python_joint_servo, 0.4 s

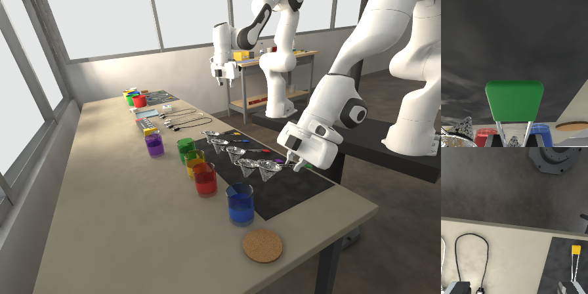R joints -3 -24 2 153 1 52 -2, 445 -368 213, 0 0 -100, 0 100 0, 80. L joints 7 25 3 134 -7 -10 2, 657 247 64, 51 -12 -85, 24 97 1, 17. Camera 1139 614 430, -48 -76 -44, -82 57 -10
right.servo_j([-0.052, -0.424, 0.032, 2.663, 0.017, 0.902, -0.034])
right.gripper.move(0.080)
left.servo_j([0.115, 0.438, 0.045, 2.330, -0.119, -0.172, 0.033])
left.gripper.move(0.017)

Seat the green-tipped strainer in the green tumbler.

right.servo_j([-0.051, -0.424, 0.033, 2.664, 0.017, 0.902, -0.032])
left.servo_j([-0.011, 0.403, 0.273, 2.091, -0.135, 0.230, -0.115])
left.gripper.move(0.000)
